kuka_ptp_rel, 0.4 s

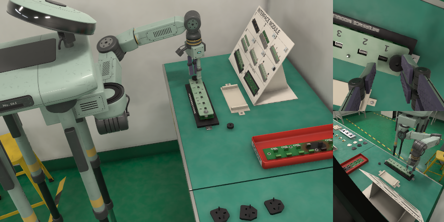R joints -86 103 76 99 75 102 154, 630 283 94, 0 0 -100, -18 98 0, 38. Torso joints 569. Base. Camera 253 -1074 939, 13 79 -59, 96 -24 -11

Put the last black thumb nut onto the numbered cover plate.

PTP_REL {A1 3.77, A2 7.07, A3 2.53, A4 6.30, A5 -7.17, A6 -6.53, A7 -53.07}
